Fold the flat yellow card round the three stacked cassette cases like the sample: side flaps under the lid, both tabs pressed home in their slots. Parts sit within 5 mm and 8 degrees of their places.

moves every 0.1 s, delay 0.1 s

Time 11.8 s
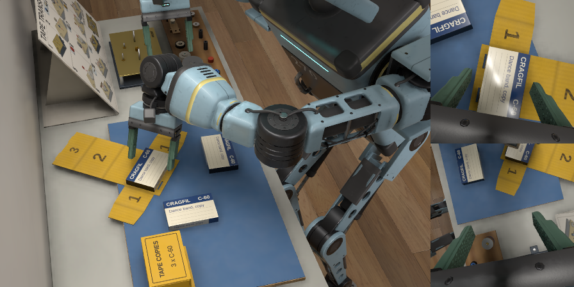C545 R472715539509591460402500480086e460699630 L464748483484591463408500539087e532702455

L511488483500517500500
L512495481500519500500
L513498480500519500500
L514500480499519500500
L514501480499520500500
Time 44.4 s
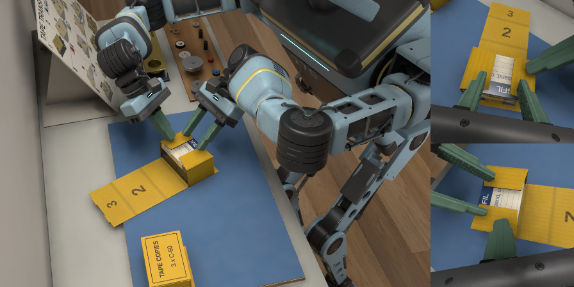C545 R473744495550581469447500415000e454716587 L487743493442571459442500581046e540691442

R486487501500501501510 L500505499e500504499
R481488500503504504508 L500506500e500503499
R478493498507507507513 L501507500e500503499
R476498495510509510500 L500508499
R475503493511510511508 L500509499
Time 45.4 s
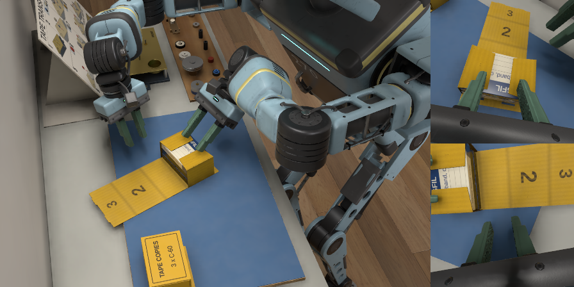C545 R453742491521596483427504431028e454704575 L487744494441569459442499581046e540691443

R481522490510510510505
R485521491509509509500
R489519493507507508500
R492520494504504505500
R494520494
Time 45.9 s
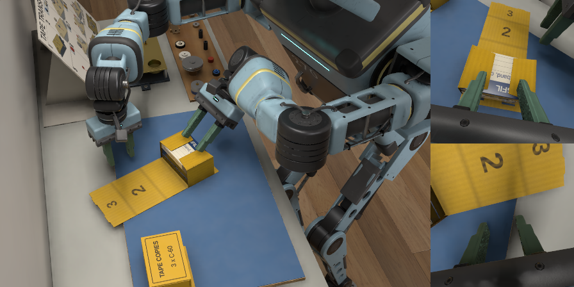C545 R444752487502600499416501445040e458703563 L487744493441569458442499581046e540691443

R496517495
R497511496
R498505498
R499503499
hold
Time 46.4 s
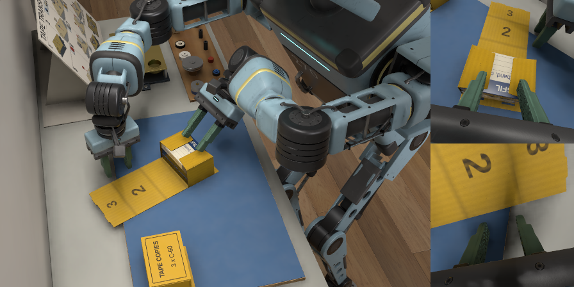C545 R442759485500600500416500446040e460706560 L487744494441569459442499581046e540691443

hold
R504502494
R508501489
R508501489
R504500493500499500500
R502496495500495500500
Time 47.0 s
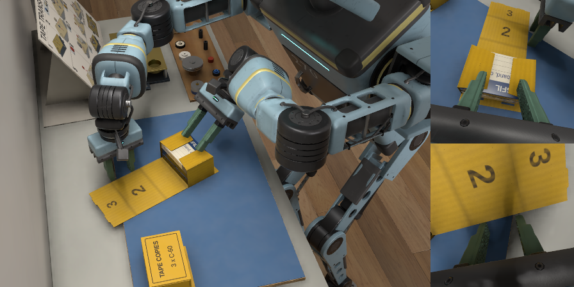C545 R444759482500600500416500446040e461706557 L487744494441569459442499581046e540691443

R503491495499492500500
R504486496498490498500
R504482499496490496500
R506477502492493493500
R509472504488495490500
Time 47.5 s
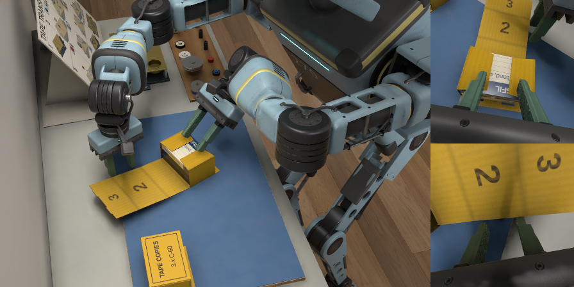C545 R445754482502600498424500435040e461703557 L487744494441569459442499581046e540691443

R514470506486497488500
R517470509487499488500
R520473511488499488500
R517480510488500488500
R496500499488502489500
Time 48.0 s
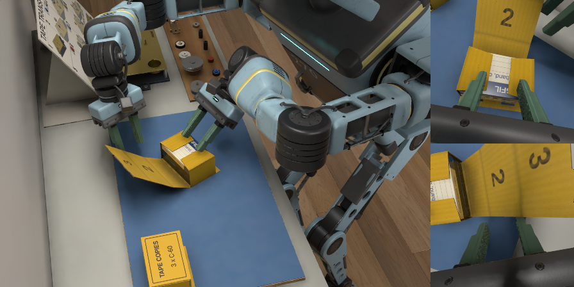C545 R452739486521595476427500432040e455704572 L487744494441569459442499581046e540691443

R473520486488504489500
R462532479490506490500 L500509498
R462533477491507493500
R468531476494506496500
R473529477497504498500
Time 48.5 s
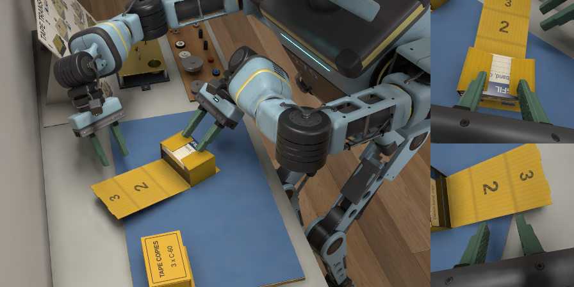C545 R441748480535583456421500438040e456713572 L487744493441569459442499581046e540691443

R481522483
R491511492
hold
hold
hold
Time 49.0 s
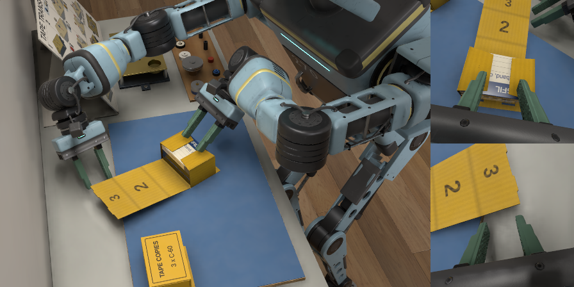C545 R433757473535581453419500441040e461715560 L487744493441569459442499581046e540691443

hold
hold
R499501499
hold
R499501499
hold
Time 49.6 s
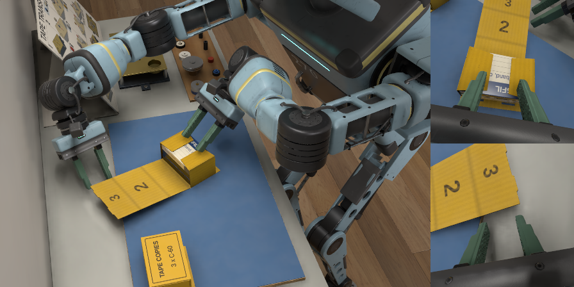C545 R433757473535581453419500441040e461715560 L487744493441569459442499581046e540691443

hold
R504501493500498500500
R508499488500496500517
R507487491500496500500
R503474498500498500531
R505466504
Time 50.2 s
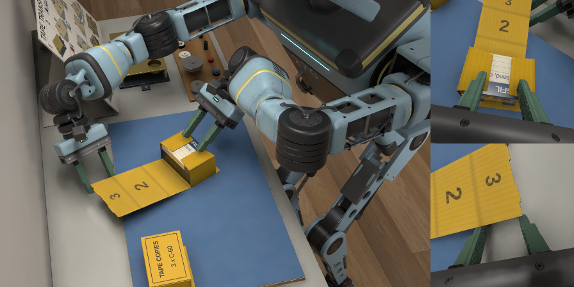C545 R436755470537581454422500438056e463713555 L487744493441569459442499581046e540691443

R509466507500500500519
R514468511
R518472514500500499520
R522475517
R525481520500500500507
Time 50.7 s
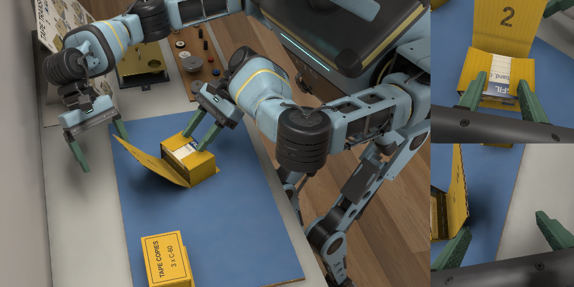C545 R443736475537581454422500437107e456708569 L487744494441569459442499581046e540691443

R527489522
R527496522
R525499520e495502527
R522500516500500498500 L500509499500500498500
R521500508499500497500 L501508499499499500500e498499503
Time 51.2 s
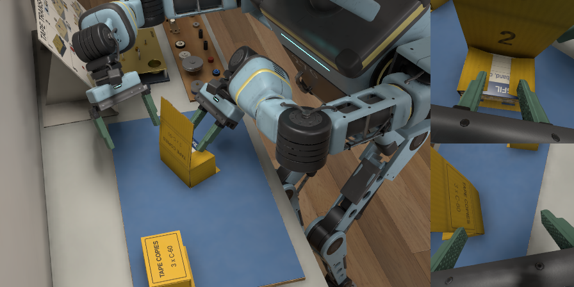C545 R457731486536581453422499438109e453709585 L487744493441569459442499581046e540691443

R522501500497499497500 L501507499497498502496e496493507
R524503497497499497500 L501504499496497504500e495487511
R523507498497500497500 L502500500495497504487e494482516
R515507500 L504496502497498502500e497483511
R507506502 L507492505500499500491e500483508
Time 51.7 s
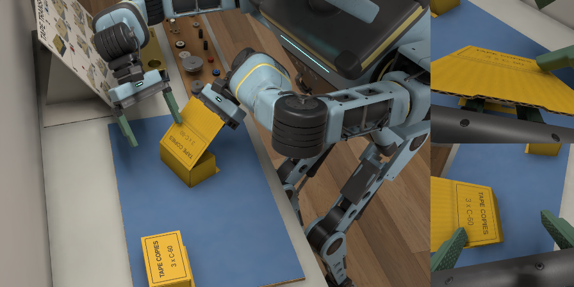C545 R468733487540577450422500437109e453713588 L487744493438562452439500579029e538686448

R504506502 L518492514505500494500e503478506
R503505502 L530494523509501488493e503481506
R504508503 L538496528511501485500e501493503
R504512504 L539497528512501485487e501496502
R504515504 L531497520512502484500e505496495
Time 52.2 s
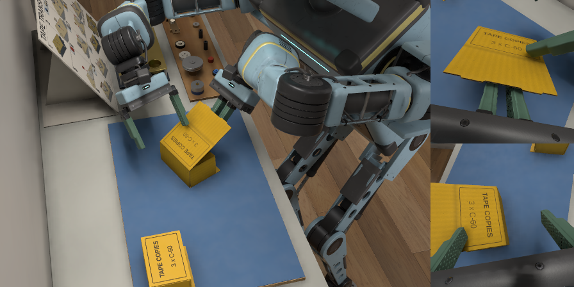C545 R470735488540577450422499437109e453715590 L499740502447575459439500579013e538677451

R504515503 L519495509512503484500
R502512502 L509487498510508486500
R501507500 L502482490507513489500
R500503500 L489486481504516494500
R500502500 L477495474501517498500
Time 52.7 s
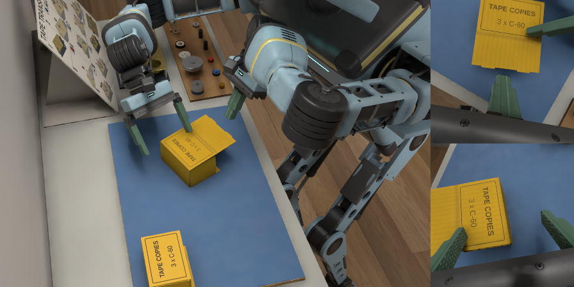C545 R472742490540577450422500437110e453718592 L509735506466592479449500586000e545677442

L469505472499518502500
L467513475498518504500
L471518479498517506500
L477519485498516507500e511516486
L487517492499513506500
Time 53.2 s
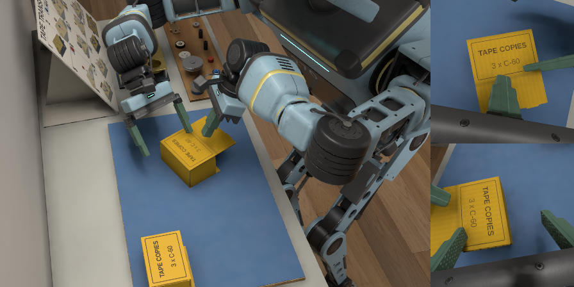C545 R472742490540577450422500437110e453718592 L494738493458590491479500598000e554686429

R501499500 L496512498499510505500
R507495500500500500500
R514492500 L501502500500502501500
R518494506
R519499512 L500501500
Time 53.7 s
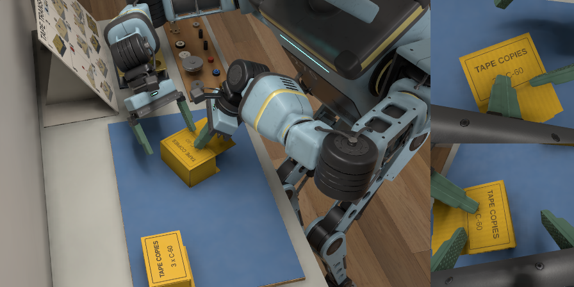C545 R475740490540577450422500437110e453718592 L490743491450587497495500600000e557690425

R513503511
R508505506
R503504503
R501502501
hold
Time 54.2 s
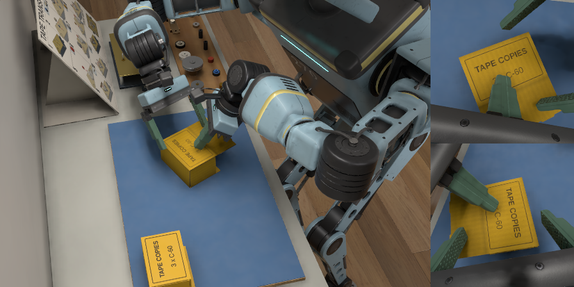C545 R481741494540577450422500437110e453718596 L491743491450587497495500600000e557690425

hold
R500508498500501500500
R500515498
R501519498
R500521499500501500500
